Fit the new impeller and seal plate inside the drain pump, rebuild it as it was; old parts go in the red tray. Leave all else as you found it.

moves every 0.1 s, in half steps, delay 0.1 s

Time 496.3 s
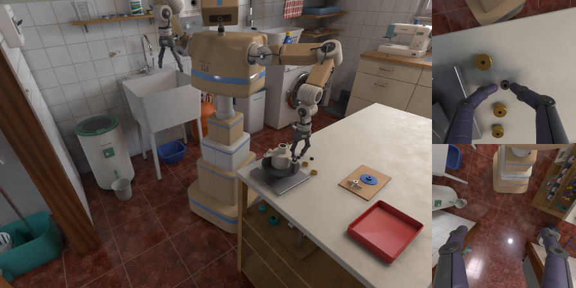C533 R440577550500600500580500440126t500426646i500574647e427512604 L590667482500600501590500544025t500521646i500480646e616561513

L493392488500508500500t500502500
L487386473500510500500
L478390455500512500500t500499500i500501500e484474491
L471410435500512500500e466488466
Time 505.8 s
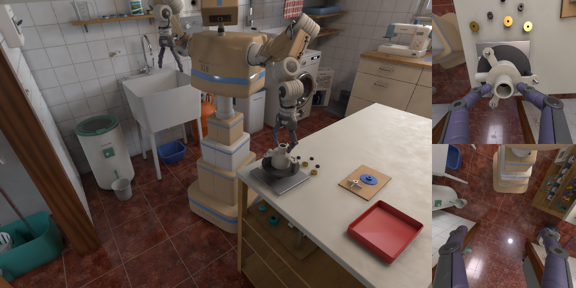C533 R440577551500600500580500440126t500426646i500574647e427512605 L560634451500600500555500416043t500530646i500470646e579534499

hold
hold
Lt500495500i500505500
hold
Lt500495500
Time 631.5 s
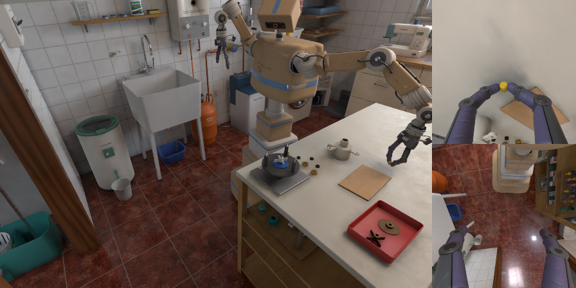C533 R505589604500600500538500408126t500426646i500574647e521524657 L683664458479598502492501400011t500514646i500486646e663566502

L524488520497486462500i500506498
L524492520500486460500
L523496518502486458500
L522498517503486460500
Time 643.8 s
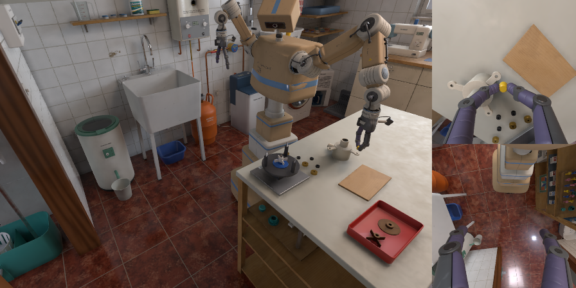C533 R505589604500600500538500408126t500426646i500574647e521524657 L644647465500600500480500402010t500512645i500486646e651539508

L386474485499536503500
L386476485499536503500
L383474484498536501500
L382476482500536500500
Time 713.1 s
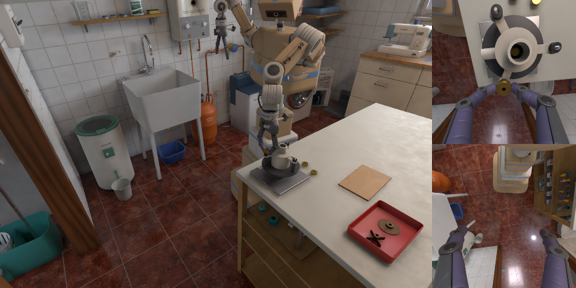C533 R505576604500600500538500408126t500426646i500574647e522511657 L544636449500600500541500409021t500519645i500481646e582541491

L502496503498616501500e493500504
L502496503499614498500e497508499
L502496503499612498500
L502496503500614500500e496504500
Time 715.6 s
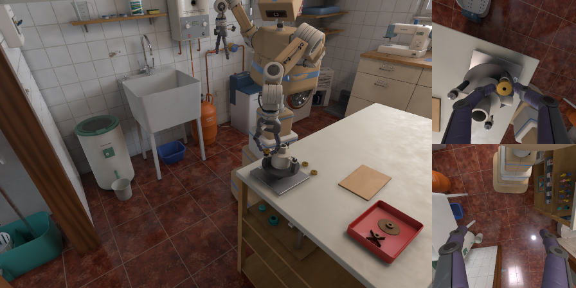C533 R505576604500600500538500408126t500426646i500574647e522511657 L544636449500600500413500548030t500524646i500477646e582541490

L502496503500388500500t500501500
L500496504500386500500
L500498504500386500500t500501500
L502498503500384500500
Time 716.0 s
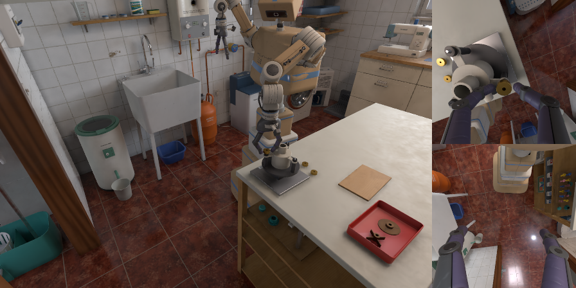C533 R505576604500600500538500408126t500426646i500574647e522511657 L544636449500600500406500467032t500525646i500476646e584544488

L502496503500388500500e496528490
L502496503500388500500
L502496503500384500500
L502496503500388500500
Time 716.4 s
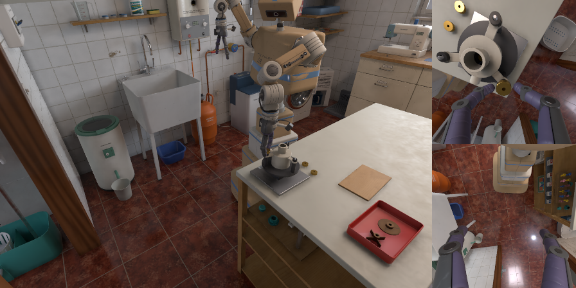C533 R505576604500600500538500408126t500426646i500574647e522511657 L544636449500600500462500407033t500525646i500476646e584549486

L503496505500388500500e491508501
L503498505500386500500
L500496504500384500500e490504504
L502496503500384500500
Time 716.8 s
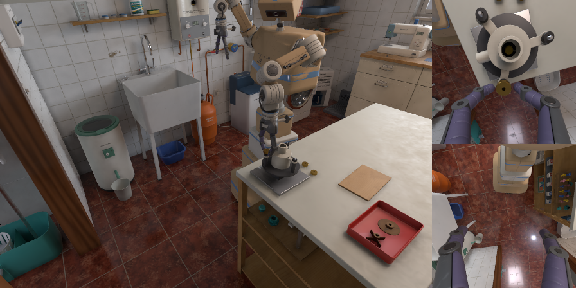C533 R505576604500600500538500408126t500426646i500574647e522511657 L544636449500600500533500406033t500525646i500476646e585550486

L500496504500386500500e490502504
L502498503500386500500
L502496503500386500500e495500503
L503496505501382502500
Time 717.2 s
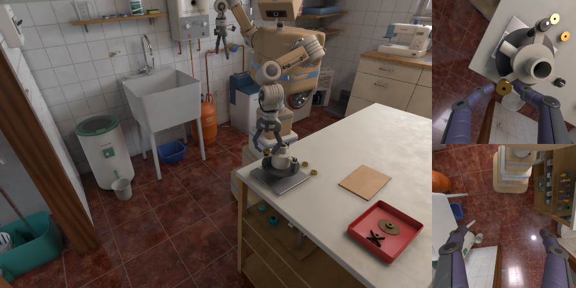C533 R505576604500600500538500408126t500426646i500574647e522511657 L544636449500600500596500473033t500525646i500476646e584551486

L502496506500386500500e497502502
L502498503500386500500
L502496503498386501500e494502502
L502496503500390500500e495498503
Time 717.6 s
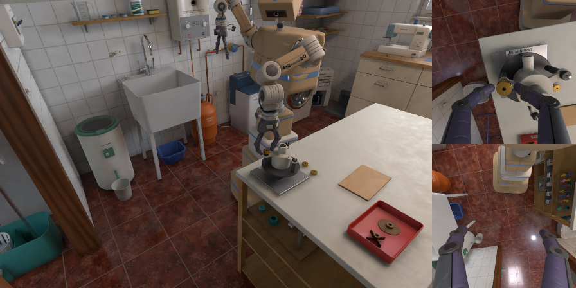C533 R505576604500600500538500408126t500426646i500574647e522511657 L544636449500600500584500555033t500525646i500476646e584551486

L502494503500410500500
L502496503500434500500
L503498505500464500500
hold
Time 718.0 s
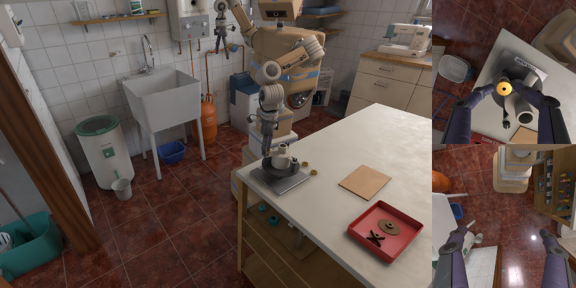C533 R505576604500600500538500408126t500426646i500574647e522511657 L544636449500600500539500592033t500525646i500476646e584551486

hold
Lt500495500i500504500
hold
L502496503i500504500
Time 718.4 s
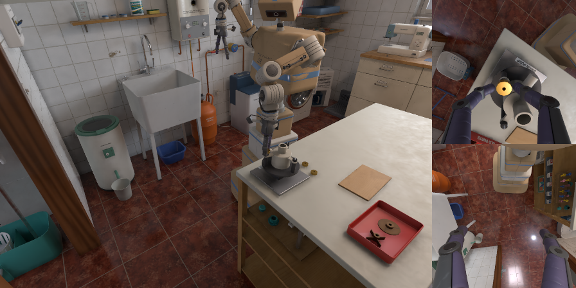C533 R505576604500600500538500408126t500426646i500574647e522511657 L544636449500600500537500593029t500523646i500477646e584551486

L502496503498504501500t500496500i500504500
L502496503498524501500t500501500i500504500
L502496503500548500500i500501500
L502496503500578500500t500495498i500506498
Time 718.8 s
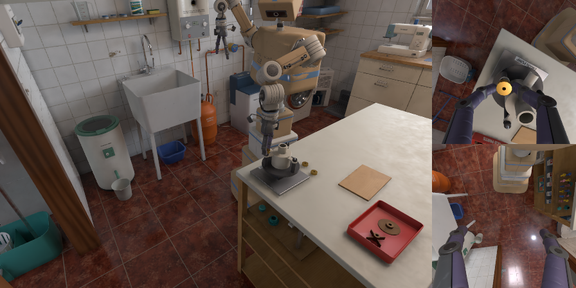C533 R505576604500600500538500408126t500426646i500574647e522511657 L544636449500600500548500588025t500522646i500480647e585551485

L500496504500602500500t500488496i500512495
L502496506500612500500i500514495
L503496505498616501500t500489497i500515495
L502496503498616501500t500488496i500517494
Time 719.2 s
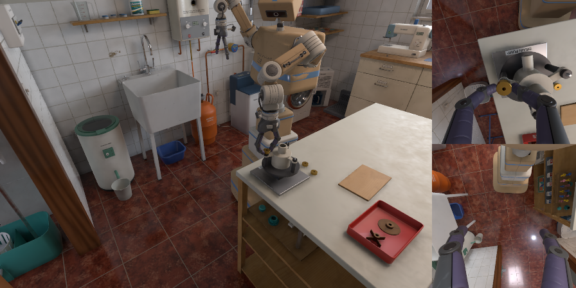C533 R505576604500600500538500408126t500426646i500574647e522511657 L544636449500600500590500543021t500519645i500481646e584548487

L502496503500614500500i500518493
L502496503499616498500
L502496503499616498500
L502496503500614500500
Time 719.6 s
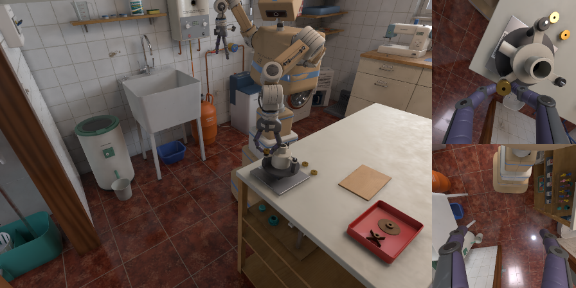C533 R505576604500600500538500408126t500426646i500574647e522511657 L544636449500600500592500460020t500519645i500481646e583544489

L502496503500612500500
L503496505500614500500
L503496505500612500500
L502496503498614501500e492498505
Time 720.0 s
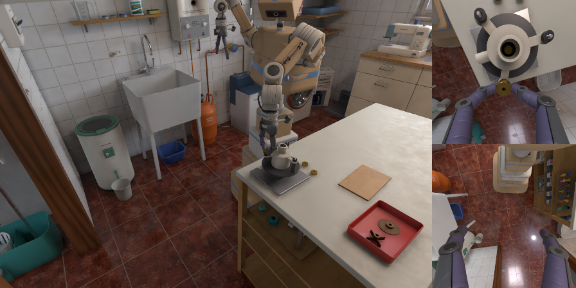C533 R505576604500600500538500408126t500426646i500574647e522511657 L544636449500600500521500402020t500519646i500481646e581541491

L502496503498614501500e496504500
L502496503500614500500e499508498
L502496503499616498500
L502496503499614498500e496506500
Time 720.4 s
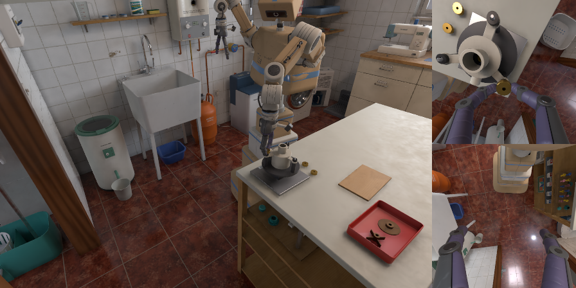C533 R505576604500600500538500408126t500426646i500574647e522511657 L544636449500600500441500420020t500519646i500481646e581540492

L502496503500614500500
L504498502500614500500e496508498
L502496503498614501500
L502496503500616500500e496508498
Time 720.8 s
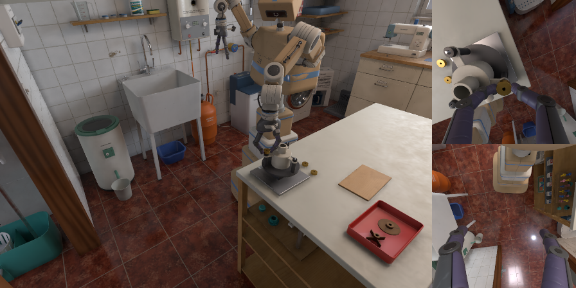C533 R505576604500600500538500408126t500426646i500574647e522511657 L544636449500600500400500491020t500519646i500482646e581540492

L502496503500616500500
L502496503500616500500e498508497
L502496503500612500500
L502496503500592500500e496508498
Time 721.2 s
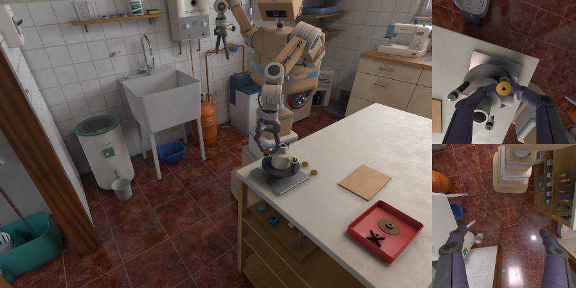C533 R505576604500600500538500408126t500426646i500574647e522511657 L544636449500600500426500568020t500519646i500482646e581540492

L502496503498568501500
L502496503498536501500
hold
L502496503500502500500
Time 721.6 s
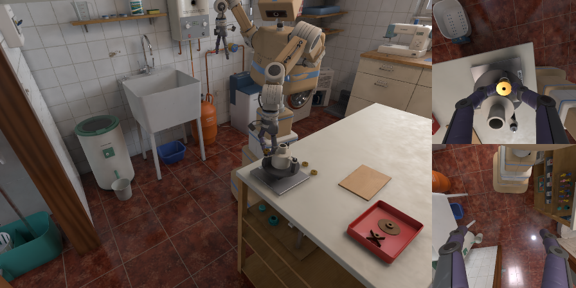C533 R505576604500600500538500408126t500426646i500574647e522511657 L544636449500600500460500592020t500519646i500482646e581539492

hold
Lt500491497i500513495
Lt500497499i500505499
L502496503500496500500t500501500i500499500
L502496503500478500500t500503500i500497500
L502498503500452500500t500504500i500496500
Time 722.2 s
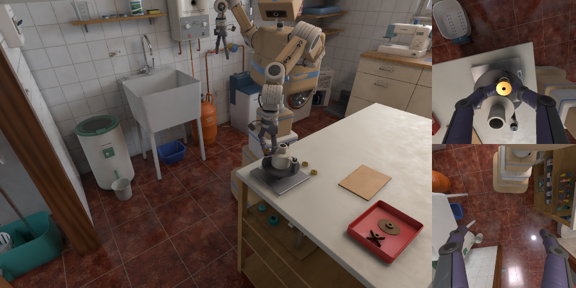C533 R505576604500600500538500408126t500426646i500574647e522511657 L544636449500600500459500591022t500520646i500481646e581539492

L499498503500422500500
L501496502500398500500
L502496503500390500500t500501500
L502496503500386500500t500501500i500499500
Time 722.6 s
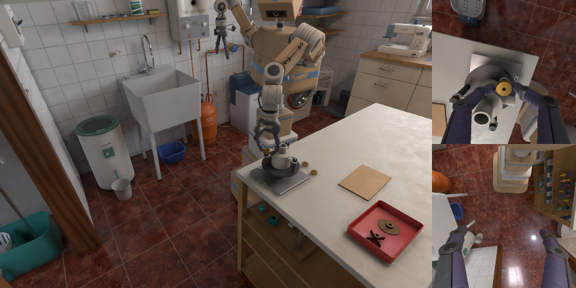C533 R505576604500600500538500408126t500426646i500574647e522511657 L544636449500600500418500558030t500524646i500477646e582541490

L502496503500386500500t500501500i500499500
L502496503500388500500t500501500e500528488
L500496504500386500500i500499500
L502496503500386500500
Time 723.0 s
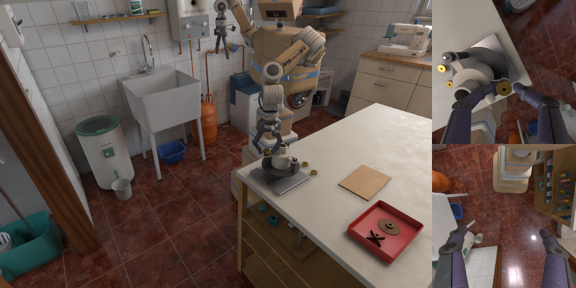C533 R505576604500600500538500408126t500426646i500574647e522511657 L544636449500600500403500478032t500525646i500476646e584545488

L502496503500386500500
L502498503500386500500
L502498503500388500500
L500496504500388500500
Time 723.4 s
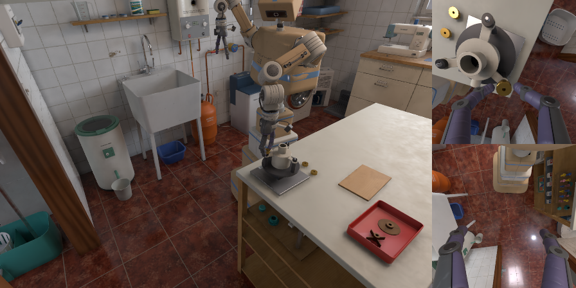C533 R505576604500600500538500408126t500426646i500574647e522511657 L544636449500600500453500412033t500525646i500476646e585549486

L503496505500388500500e493510500
L503496505500386500500
L502496503500384500500e490502504
L500498504500382500500
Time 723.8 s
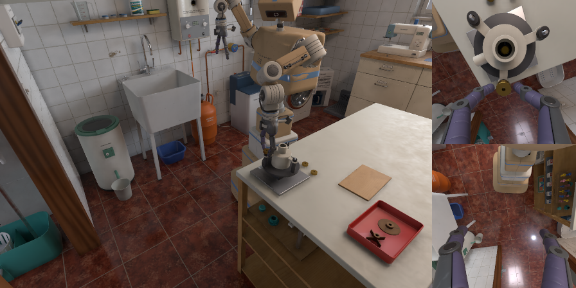C533 R505576604500600500538500408126t500426646i500574647e522511657 L544636449500600499533499406033t500525646i500475646e585551485

L500496504500386500500e492504503
L503496505501386502500e494502502
L502496503501386502500e497500502
L502496503500384500500
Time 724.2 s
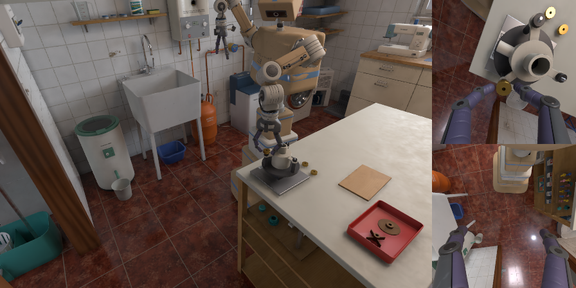C533 R505576604500600500538500408126t500426646i500574647e522511657 L544636449500600499588500453033t500525646i500475646e584550486

L502496503500384500500e492502503
L502498503500386500500
L503496505500386500500e492502503
L503496505500388500500
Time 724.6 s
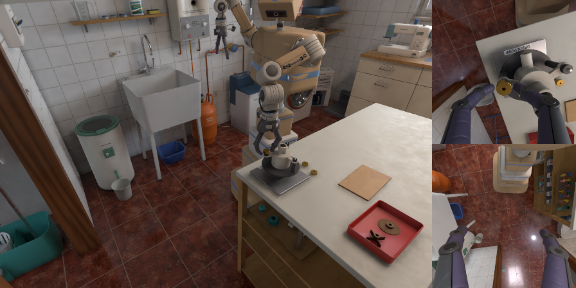C533 R505576604500600500538500408126t500426646i500574647e522511657 L544636449500600500589500545033t500525646i500475646e584551486

L502496503498408501500e498502501
L502498503498434501500
L502496503500464500500
hold
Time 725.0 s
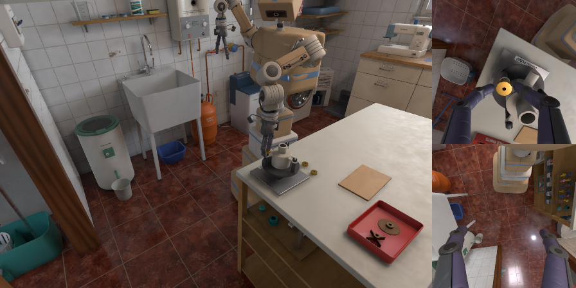C533 R505576604500600500538500408126t500426646i500574647e522511657 L544636449500600499542501591033t500525646i500475646e584551486

hold
hold
Lt500495500i500504500
hold
Lt500495500i500504500
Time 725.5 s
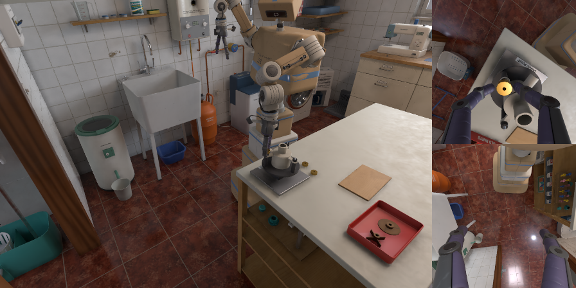C533 R505576604500600500538500408126t500426646i500574647e522511657 L544636449500600500537500593031t500524646i500476646e584551486

L502496506500504500500t500498500i500504500
L502496506498524501500t500501500i500504500
L502496503499548503500t500501500i500501500
L502496503500578500500t500494498i500506498
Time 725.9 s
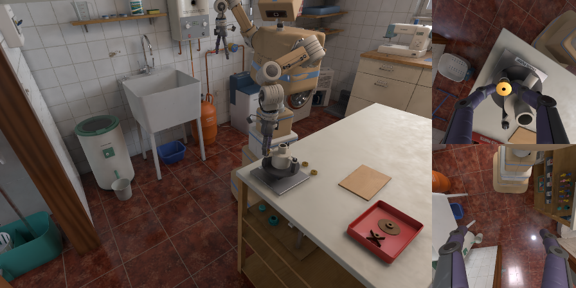C533 R505576604500600500538500408126t500426646i500574647e522511657 L544636449500600499544500590024t500521646i500480647e584551486

L502496503500602500500t500489496i500513495
L500496504500614500500t500486495i500519492
L502496506500612500500
L500496504500614500500
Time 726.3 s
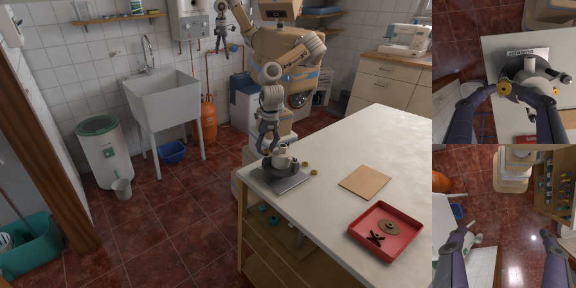C533 R505576604500600500538500408126t500426646i500574647e522511657 L544636449500600500591500542021t500519645i500481646e584548487

L502496506500614500500i500518493
L502494506498614501500
L503496505498616501500
L503496505500616500500
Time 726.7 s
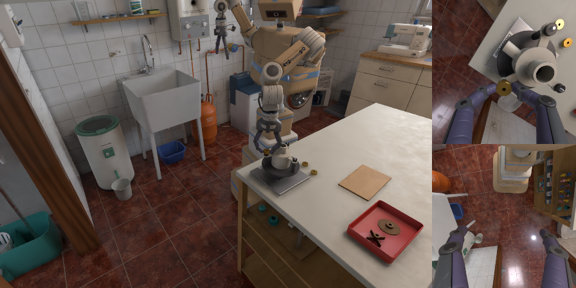C533 R505576604500600500538500408126t500426646i500574647e522511657 L544637449500600500596500471021t500519645i500481646e583544489

L503496505499616498500
L503496505497614499500
L503496505500614500500
L502496503500616500500e492504503
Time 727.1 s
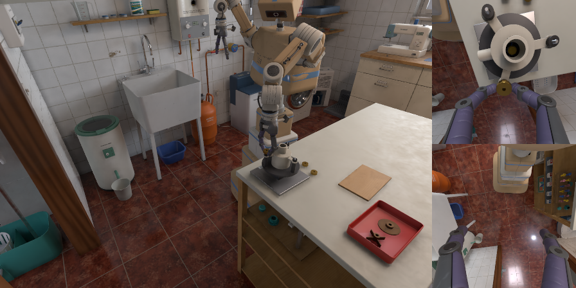C533 R505576604500600500538500408126t500426646i500574647e522511657 L544637449500600500531500405021t500519646i500482646e582540491

L502496503500614500500
L504496502500614500500e497506499
L502496503498614501500e498508497
L502496503498612501500e498506497
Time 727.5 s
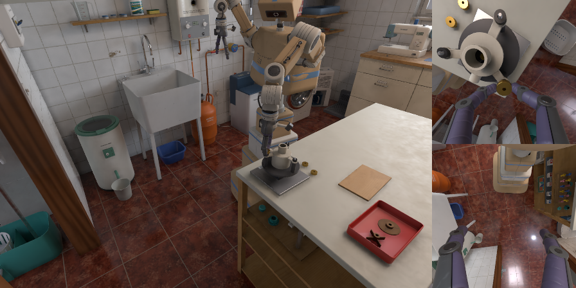C533 R505576604500600500538500408126t500426646i500574647e522511657 L544637449500600500458500409021t500519646i500482646e581540492

L504496502499612498500e494506502
L502496503499614498500e494506502
L502496503500616500500e496506500
L502496503500616500500e497504499
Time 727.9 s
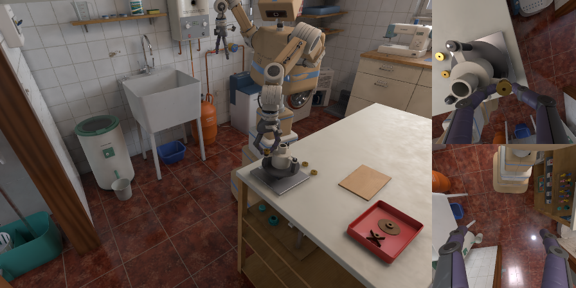C533 R505576604500600500538500408126t500426646i500574647e522511657 L544637449500600500405500470021t500519646i500482646e581540492

L502496503498614501500e497504499
L502496503498614501500e494506499
L502496503500610500500
L501496502500590500500e490504504
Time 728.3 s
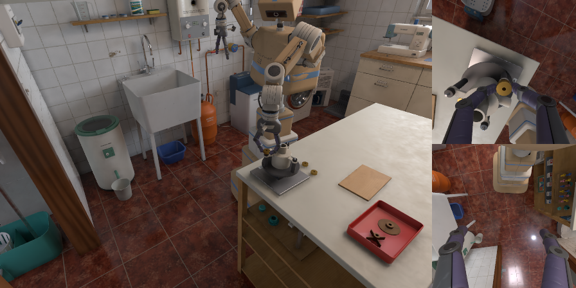C533 R505576604500600500538500408126t500426646i500574647e522511657 L544637449500600500420500561021t500519646i500482646e581540492

L502496503500566500500
L502496503500536500500
L500496504500512500500
hold
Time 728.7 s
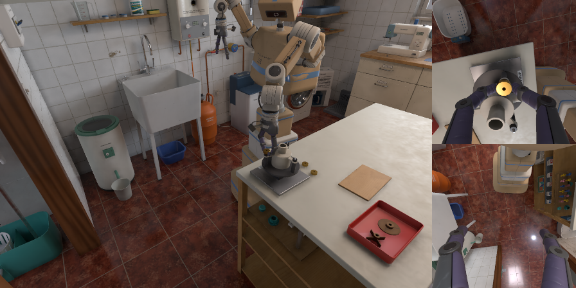C533 R505576604500600500538500408126t500426646i500574647e522511657 L544637449500600500460500591021t500519646i500482646e580539493

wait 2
Lt500490497i500513496
L502496503498498501500t500497499i500505499
L502496503498478501500t500501500i500499500
L502496503500452500500t500503500i500497500
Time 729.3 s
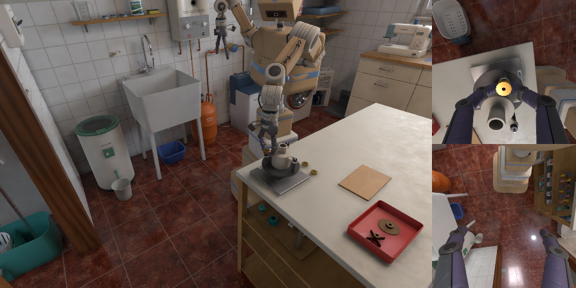C533 R505576604500600500538500408126t500426646i500574647e522511657 L544637449500600500460500592022t500519646i500481646e580539493

L502496503502422499500t500504500i500497500
L501496502500398500500
L501496502500386500500
L502496503500384500500t500501500i500499500
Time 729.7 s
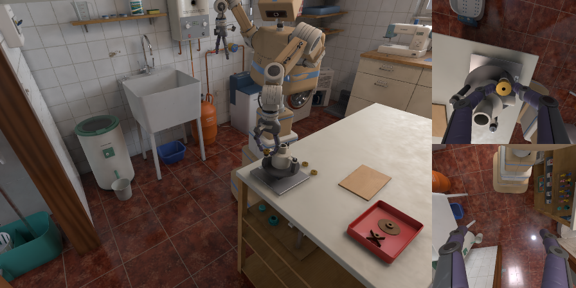C533 R505576604500600500538500408126t500426646i500574647e522511657 L544636449500600500419500559029t500523646i500478646e581541491

L502496503500384500500t500501500i500498500
L502496503500388500500t500501500e503526486
L502496503500388500500
L502498503500386500500t500501500
